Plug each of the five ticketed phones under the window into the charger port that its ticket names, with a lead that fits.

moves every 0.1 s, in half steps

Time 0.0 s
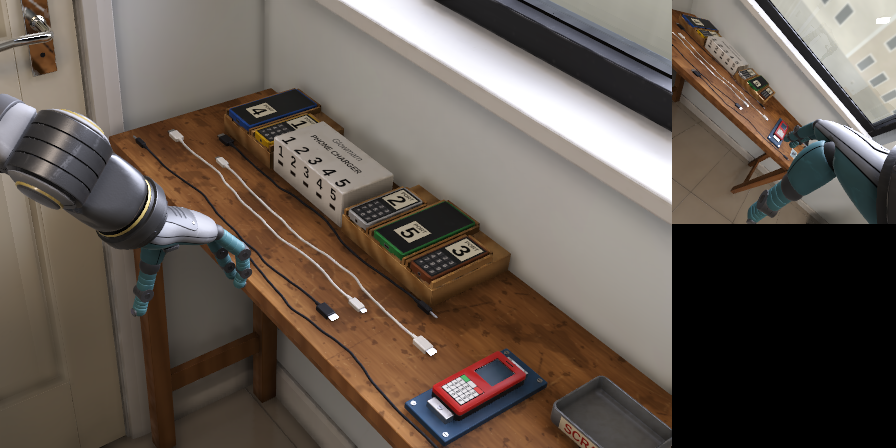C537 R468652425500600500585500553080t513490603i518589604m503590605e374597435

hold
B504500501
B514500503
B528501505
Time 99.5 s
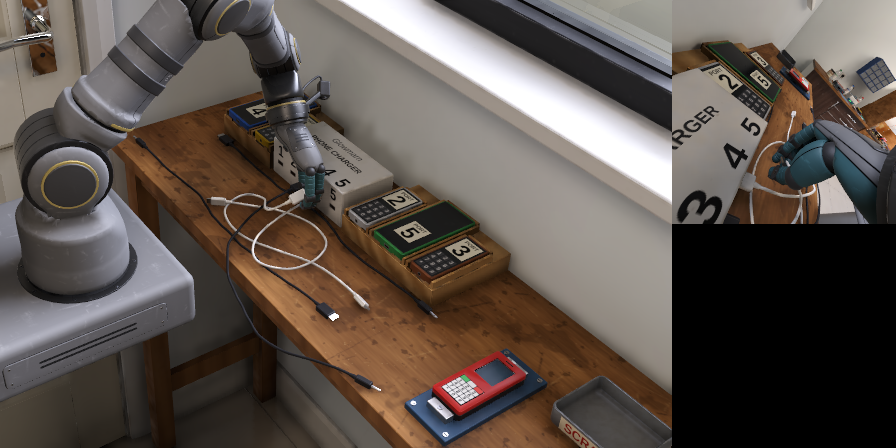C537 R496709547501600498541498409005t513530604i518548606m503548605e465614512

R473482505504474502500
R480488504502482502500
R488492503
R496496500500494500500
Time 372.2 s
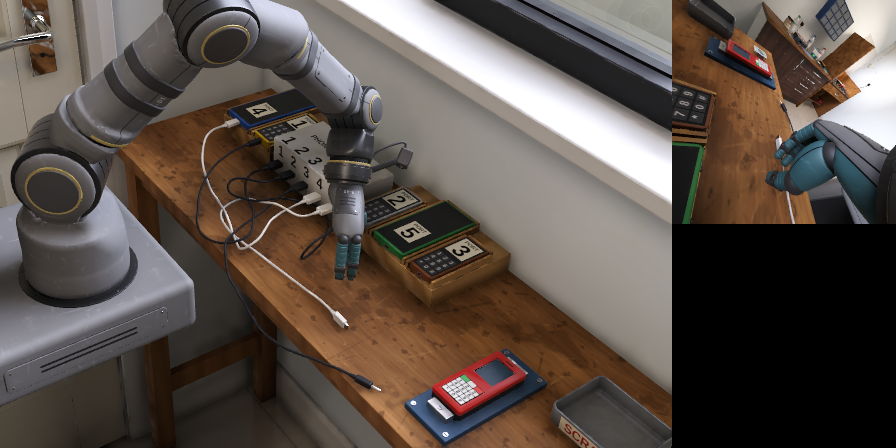C537 R511711508500600498486498401017t512524605i518554605m503554605e468614495

R488502481502550500500
R488502479502550500500
R490502479500548500500
R490502479500548500500
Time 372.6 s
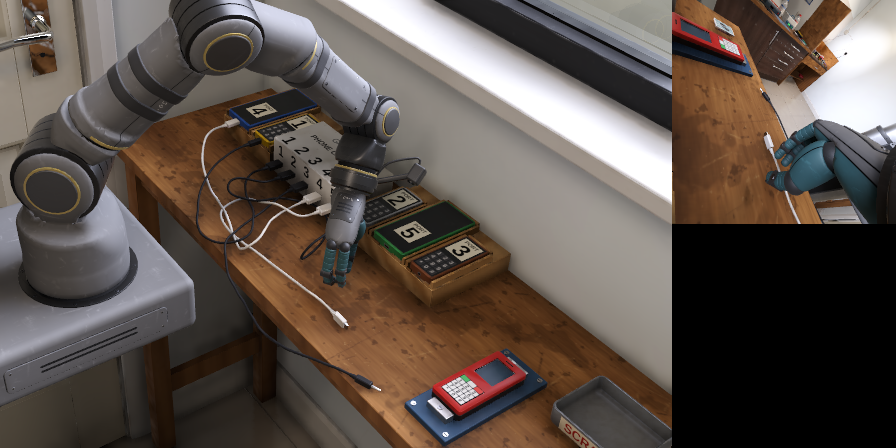C537 R509711505500600499459499409017t512524605i518554605m503554605e470615493

R490502479500548500500
R490502477500550500500
R490504477500550500500
R492504479500548500500
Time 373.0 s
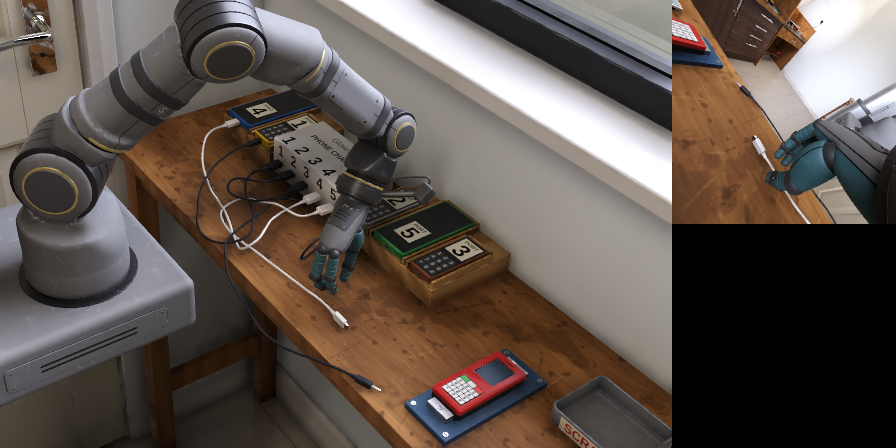C537 R508712501500600499435499424017t512524605i518554605m503554605e471616491

R492504479500548500500
R492504477502546500500
R492504477502538500500
R492504479500528500500
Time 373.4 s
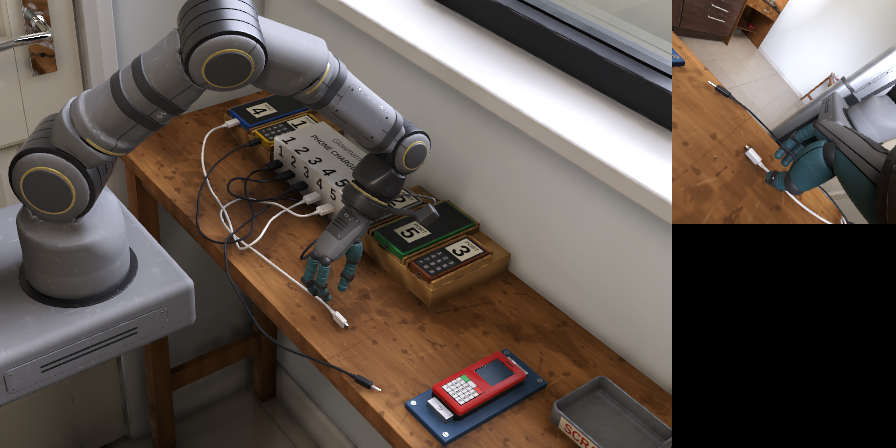C537 R506713498500600500419500442017t512524605i518554605m503554605e472617488

R493502485500516500500
hold
hold
hold
hold
